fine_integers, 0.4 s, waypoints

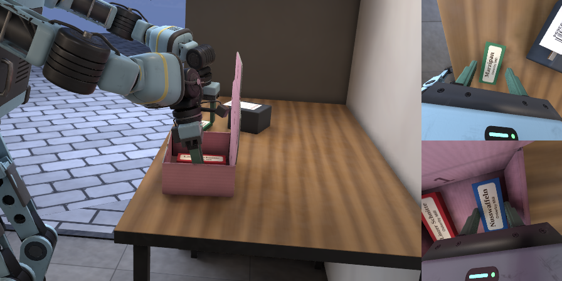R 548 -141 43, 24 -10 -96, -3 -100 9, 53. L 547 329 40, 6 17 -98, 94 -33 0, 63. Base. Camera 548 -1223 480, 2 95 -32, 100 0 5
54767,-14058,4287,30232,-313,3778,5318,54683,32921,4025,-24681,-17507,-2223,6321,0,0,0

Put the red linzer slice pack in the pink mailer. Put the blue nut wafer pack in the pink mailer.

54745,-14126,2335,30239,-312,3817,5147,54621,32900,1734,-24676,-17512,-2206,5721,-11,3,0
